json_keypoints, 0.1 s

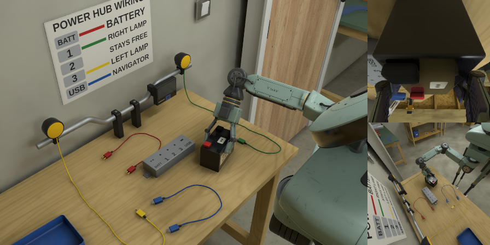R 622 -161 921, -15 61 -78, -97 -24 0, 75. Camera 19 647 1823, 54 -57 -62, -72 -69 0
{"arm": {"points": [640.6, -235.0, 1013.6, 668.2, -150.1, 920.5, 576.2, -172.8, 920.8]}}

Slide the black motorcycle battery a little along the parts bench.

{"arm": {"points": [639.2, -236.8, 1013.9, 662.6, -153.3, 920.4, 579.0, -173.9, 920.8]}}
